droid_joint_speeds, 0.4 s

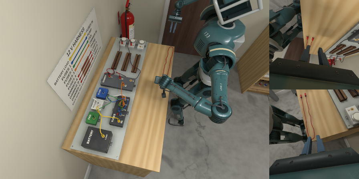R joints 47 98 -61 127 123 -58 112, 306 -276 146, 4 62 -79, 100 -9 -2, 17. L joints 98 93 -106 125 119 -65 110, 321 271 150, 2 -61 -80, 100 -3 4, 28. Torso joints 443. Base. Camera 382 910 1019, 11 -52 -85, -98 -22 1

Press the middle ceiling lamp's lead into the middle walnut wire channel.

[-0.07, 0.01, 0.08, 0.00, 0.02, 0.00, 0.00, 0.85, 0.31, -0.60, -0.23, -0.26, 0.03, -0.19, -0.71, 0.74, -0.005, 0.000, 0.000, 0.000]
